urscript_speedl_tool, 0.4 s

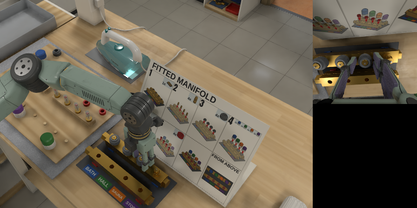R -59 916 552, 0 100 0, 70 1 -72, 45. Base. Camera 981, -1 76 65, 100 1 0

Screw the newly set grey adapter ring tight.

speedl(in_tool([0.000, 0.000, 0.000, -0.01, 0.00, -1.71]), a=5)
rq_move(159)
set_base([0.000, 0.000, 0.000])
